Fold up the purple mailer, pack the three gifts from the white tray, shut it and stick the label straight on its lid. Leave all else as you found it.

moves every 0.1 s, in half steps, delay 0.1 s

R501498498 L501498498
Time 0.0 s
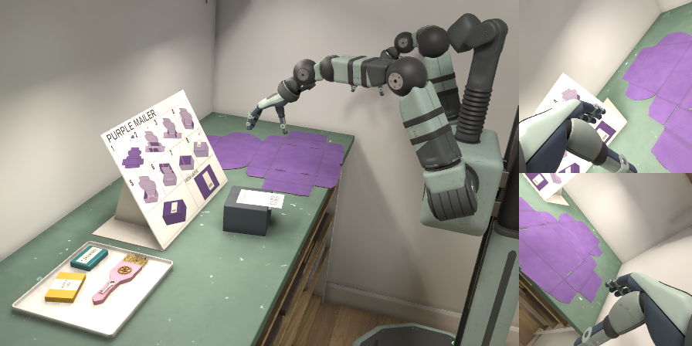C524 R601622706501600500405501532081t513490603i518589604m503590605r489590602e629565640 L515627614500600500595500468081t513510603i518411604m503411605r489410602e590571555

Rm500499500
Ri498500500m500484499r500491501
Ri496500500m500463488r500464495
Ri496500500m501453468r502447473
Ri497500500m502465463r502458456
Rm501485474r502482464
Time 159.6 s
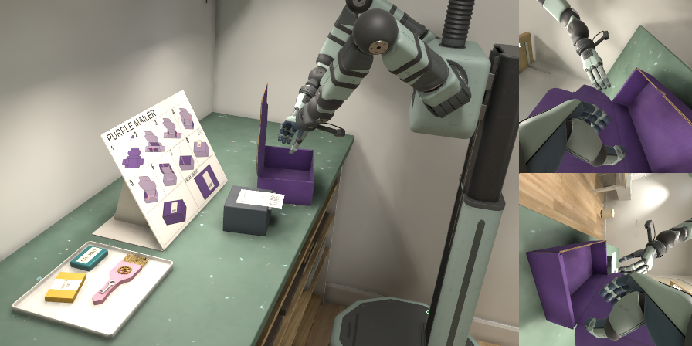C524 R534642650441580491504492400040t513513604i518565605m504565605r489566602e583542683 L531637607470594513518519404041t512487605i517435605m503434606r490434603e564544532

B485519471
B481525464
B477530457
B474534450
L501500498 B472538443
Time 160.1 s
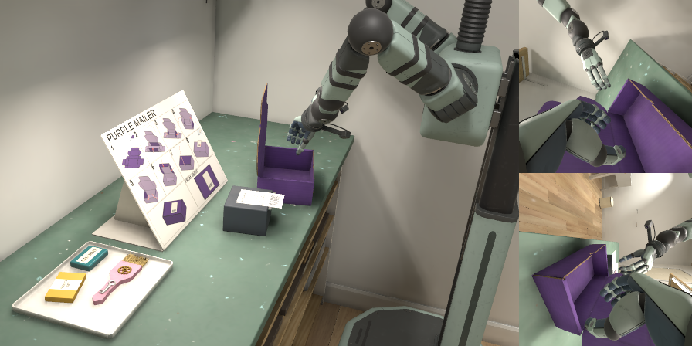C524 R548642649440580500489492401040t513513604i518565605m504565605r489566602e601542675 L538637607472594518504520402041t512487605i517435605m503434606r490434603e559544528

B469542438
B466547432
R503498497 B465549429
B462552424
B462553423
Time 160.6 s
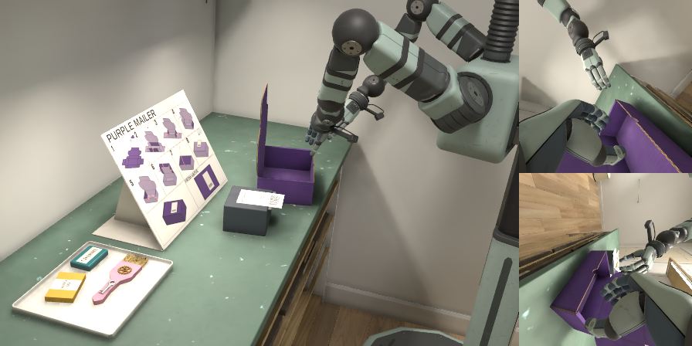C524 R571642644442580516463492407040t513513604i518565605m504565605r489566602e629542655 L550637605477594524478520404041t512487605i517435605m503434606r490434603e550544524

B460556419
B460557418
B460557418
B461556420
B461556420
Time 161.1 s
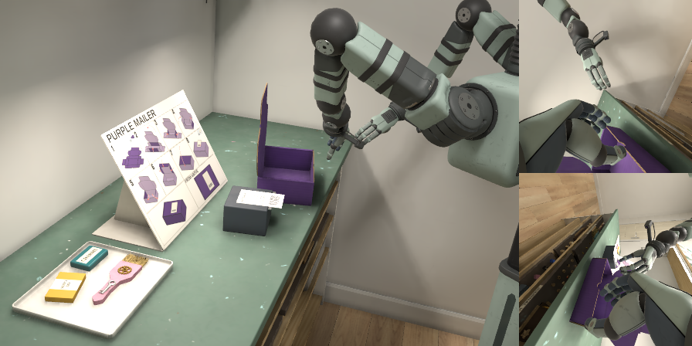C524 R595642630450580533437492423040t513513604i518565605m504565605r489566602e653543623 L563637599486594530450520416041t512487605i517435605m503434606r490434603e538544522

B462553423
B464550427
B466547431
B468544436
B470541440
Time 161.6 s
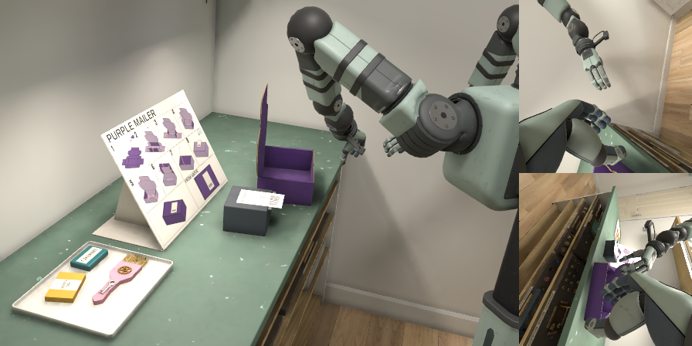C524 R611642612461580545418492443040t513513604i518565605m504565605r489566602e665543589 L572637591495594533429520433041t512487605i517435605m503434606r490434603e527544524

B473536446
B476531453
B479527461
B483522468
B488516476
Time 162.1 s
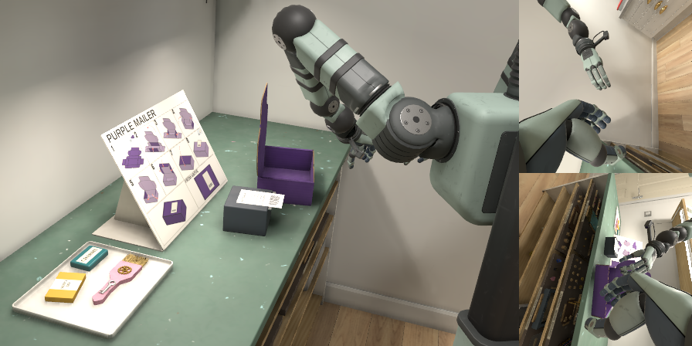C524 R619642598470580552409492459040t513513604i518565605m504565605r489566602e668543567 L577637584501594533418520447041t512487605i517435605m503434606r490434603e521544526

B492510484
B496505492
hold
hold
hold
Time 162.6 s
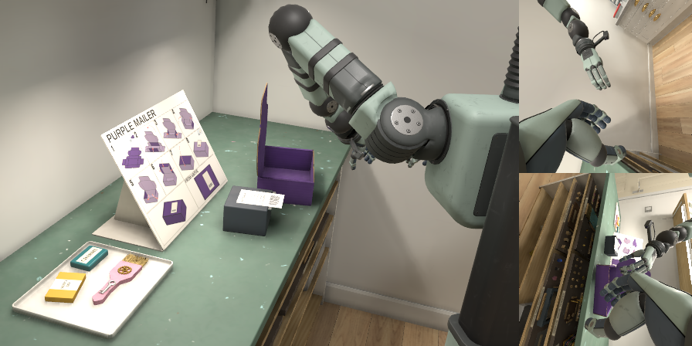C524 R620642597471580552408492461040t513513604i518565605m504565605r489566602e669543563 L578638584502594533417520448041t512487605i517435605m503434606r490434603e520544527

hold
L480508489504488491500i500499500
L460518482507476481500t500504500i500496500m500496500r500496500
L449522479510472476500t500507500i500492500m500492500r500492500
L449520479510472476500t500510500i500490500m500490500r500490500
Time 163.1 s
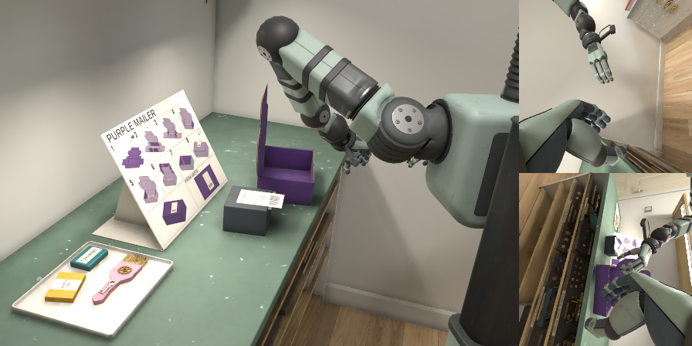C524 R620642596471580552408492461040t513513604i518565605m504565605r489566602e668542563 L569641581508592539430533437051t512492605i517429605m503429606r490428603e510553519

L449520475506472478500t500510500i500490500m500490500r500490499
L447516473504472478500
L447512473504472476500
L444510472504472476500
L443508468502472477500
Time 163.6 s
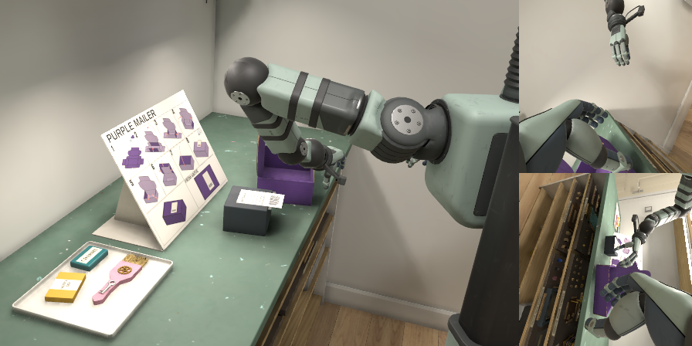C524 R620642596471580552408492461040t513513604i518565605m504565605r489566602e668543563 L554645574517587546459549423067t512501605i518421605m503421606r490420602e499569499

L443506466500472477500
L439504465498470478500
L436502462496470478500
L435500460496472478500e507474511
L432498457494472477500e508472514
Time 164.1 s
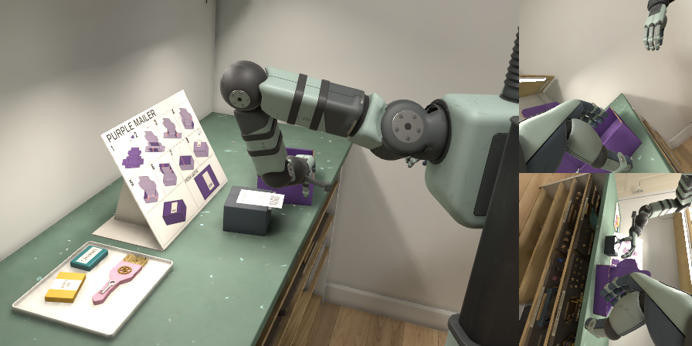C524 R620642597471580552408492461040t513513604i518565605m504565605r489566602e669543563 L538646565523584549489552415068t512501605i518421605m503421606r490420602e499564496

L431496455492472477500
L429492453492472479500
L428492449490470480500
L426490450488470480500
L425490448489472482500
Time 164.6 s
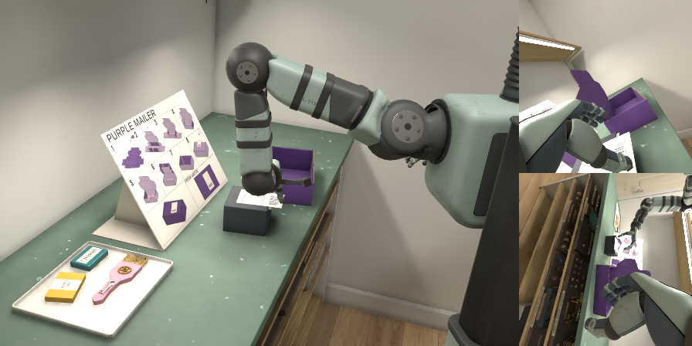C524 R620642596471580552408492461040t513513604i518565605m504565605r489566602e669543563 L518644552527584548523543413068t512501605i518421605m503421606r490420602e502556497

L422490445487470483500
L420490443485470483500
L420488443486472485500
L419488439484472486500
L421490439482470486500
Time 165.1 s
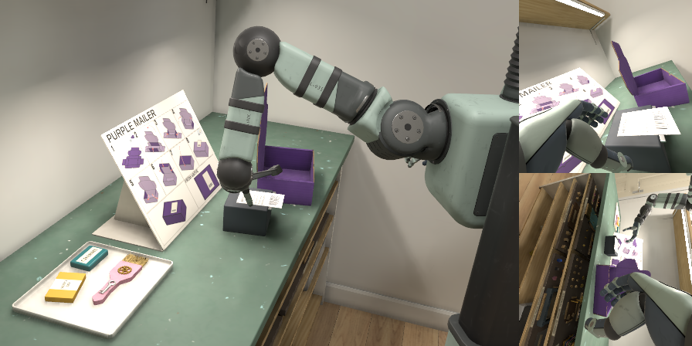C524 R620642596471580552408492461040t513513604i518565605m504565605r489566602e669543563 L495642537528586543552525418068t512501605i518421605m503421606r490420602e505550499

L418492437482470488500
L416492436481470491500e507486496
L418494437479470493500
L418496435479470493500
L420500435479470493500
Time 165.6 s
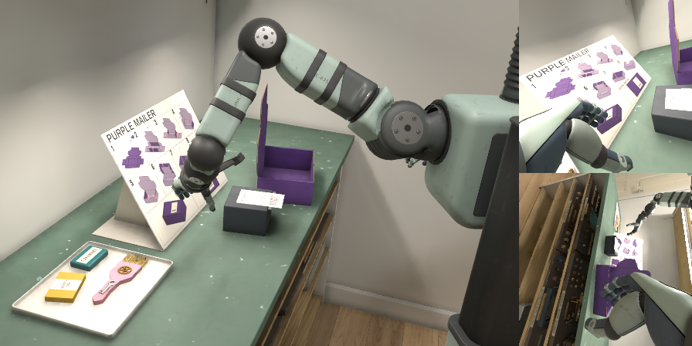C524 R620642596471580552408492461040t513513604i518565605m504565605r489566602e669543563 L471640519525591534574505433068t512501605i518421605m503421606r490420602e506547498

L420502437478468496500e494512510
L420504437479468500500e492520517
L420508437480470501500
L423512438480470503500
L423514440478470504500
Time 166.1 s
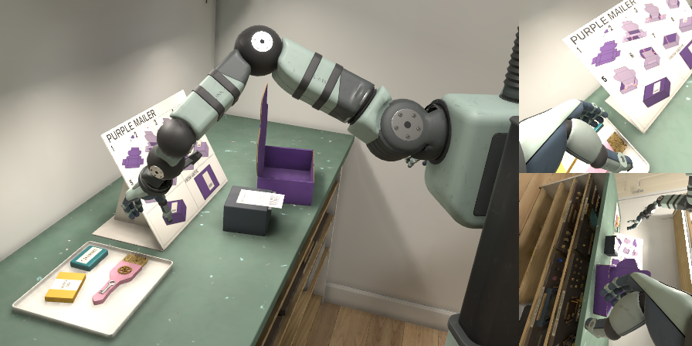C524 R620642597471580552408492461040t513513604i518565605m504565605r489566602e669543563 L448643502518596522590493458068t512501605i517421605m503421606r490420602e504552499

L423518440479470506500
L426522442479470508500
L428526443482468509500
L428530443482468511500
L431532444481470514500
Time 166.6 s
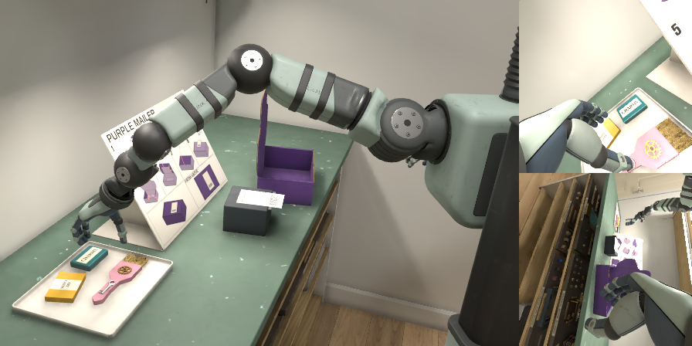C524 R620642597471580552408492461040t513513604i518565605m504565605r489566602e669543563 L426649486507599508599494488068t512501605i517421605m503421606r490420602e500561496

L436532449483474513500
L462520469490484509500
hold
hold
hold
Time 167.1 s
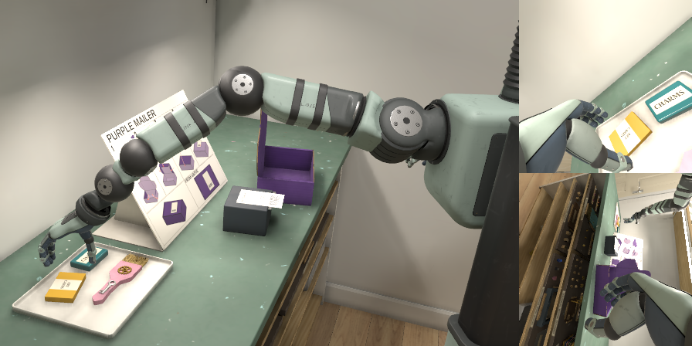C524 R620642596471580552408492461040t513513604i518565605m504565605r489566602e669543563 L417654479500600501600500501068t512501605i517421605m503421606r490420602e498568494

hold
hold
hold
L503498495
hold
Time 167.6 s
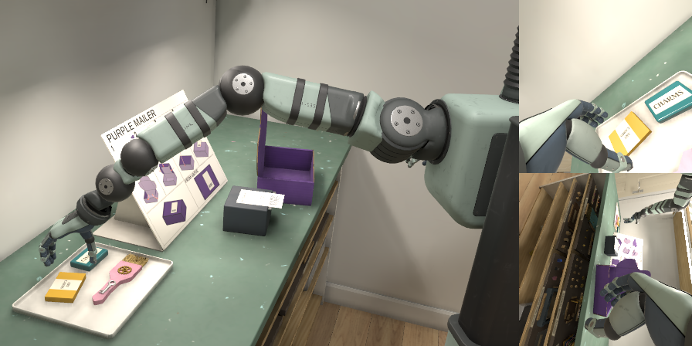C524 R620642596471580552408492461040t513513604i518565605m504565605r489566602e669543563 L417654479500600500600500501068t512501605i517421605m503421606r490420602e498568493

hold
hold
L490526501
L480552501498502501500
L481558497498504501500
L487550497
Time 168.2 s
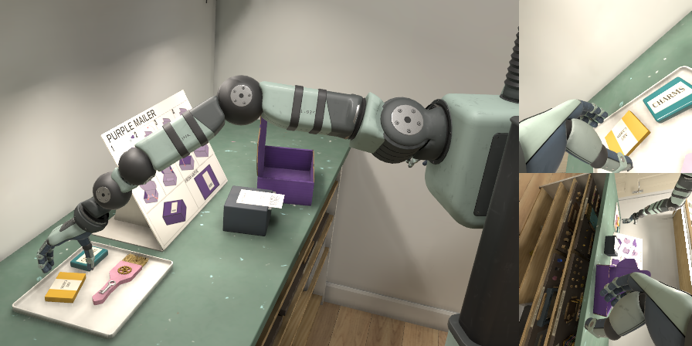C524 R619642597471580552408492461040t513513604i518565605m504565605r489566602e669543563 L414663479500600500600500499068t512501605i517421605m503421606r490420602e497577488

L495540497
L502530499
L504514499
hold
L504500499
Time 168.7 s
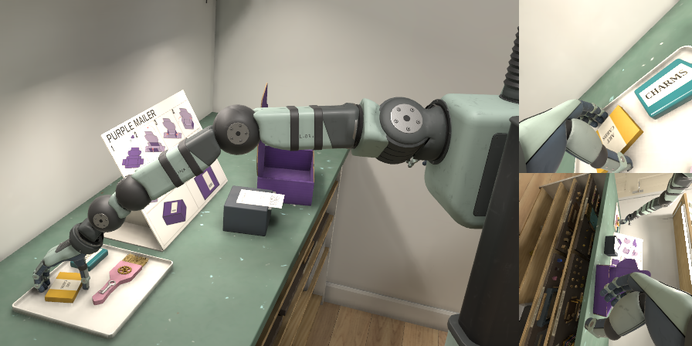C524 R620642597471580552408492461040t513513604i518565605m504565605r489566602e669543563 L413670479500600500600500499068t512501605i517421605m503421606r490420602e497584483

hold
Lt500499500i500501500m500501500r500503500
Lt500496500i500505500m500505500r500506500
Lt500492500i500508500m500508500r500506500
Lt500490500i500510500m500511500r500506500
Lt501492500i500504500m500503500r500504500
